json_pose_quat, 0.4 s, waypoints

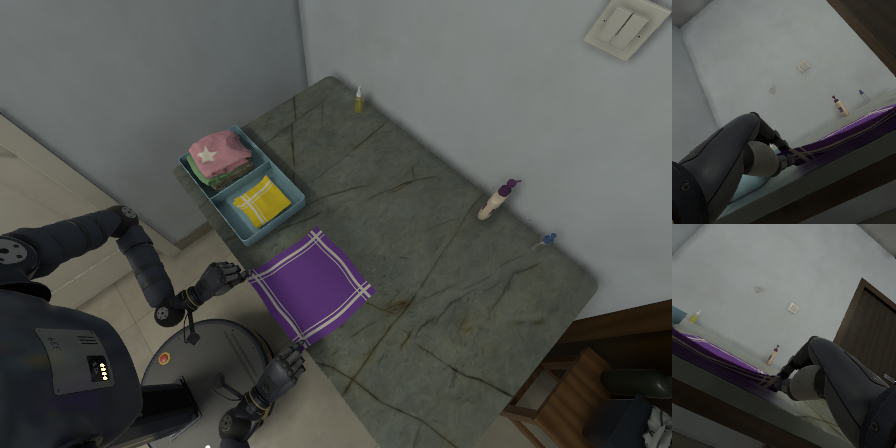R 424 -187 40, 84 17 -51, 52 2 86, 0, tips 14 40 125, 17 52 126, 6 45 63, -10 42 56, -22 41 51. L 414 63 40, 86 -10 -51, -51 -2 -86, 0, tips 16 -40 125, 18 -53 126, 7 -45 63, -10 -41 57, -22 -42 51. Base. Camera 473 -303 876, 26 36 -90, 79 -62 -2
{"right": {"position": [0.424, -0.187, 0.040], "rotation": [0.296, 0.579, 0.649, 0.395], "gripper": 0.000, "thumb": [0.014, 0.040, 0.125], "index": [0.017, 0.052, 0.126], "middle": [0.006, 0.045, 0.063], "ring": [-0.010, 0.042, 0.056], "little": [-0.022, 0.041, 0.051]}, "left": {"position": [0.414, 0.063, 0.040], "rotation": [0.314, -0.603, 0.625, -0.384], "gripper": 0.000, "thumb": [0.016, -0.040, 0.125], "index": [0.018, -0.053, 0.126], "middle": [0.007, -0.045, 0.063], "ring": [-0.010, -0.041, 0.057], "little": [-0.022, -0.042, 0.051]}, "base": [0.000, 0.000, 0.000]}

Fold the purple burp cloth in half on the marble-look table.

{"right": {"position": [0.439, -0.187, 0.066], "rotation": [0.245, 0.608, 0.671, 0.347], "thumb": [0.017, 0.061, 0.117], "index": [0.020, 0.032, 0.118], "little": [-0.021, 0.041, 0.051]}, "left": {"position": [0.429, 0.063, 0.066], "rotation": [0.263, -0.632, 0.646, -0.337], "thumb": [0.016, -0.052, 0.121], "index": [0.019, -0.042, 0.122], "ring": [-0.010, -0.042, 0.056], "little": [-0.021, -0.041, 0.052]}}
